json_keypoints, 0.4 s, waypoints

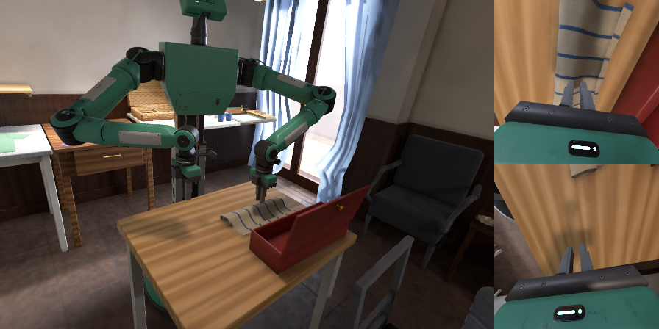R 522 -155 141, 1 0 -100, 97 25 1, 14. L 514 147 76, 0 0 -100, 97 26 1, 13. Base. Camera 1326 -336 605, -83 42 -38, 41 91 9
{"right": {"points": [521.4, -155.8, 260.7, 505.7, -159.4, 140.6, 538.5, -151.0, 140.8]}, "left": {"points": [513.1, 146.2, 196.1, 529.6, 150.8, 76.2, 497.8, 142.4, 76.0]}, "base": [0.0, 0.0, 0.000]}

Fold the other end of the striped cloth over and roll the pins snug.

{"right": {"points": [514.4, -169.9, 264.3, 498.3, -173.7, 144.2, 531.1, -165.3, 144.3]}, "left": {"points": [513.3, 147.2, 195.8, 529.9, 151.4, 75.9, 498.1, 143.0, 75.8]}, "base": [-0.2, 0.2, 0.000]}
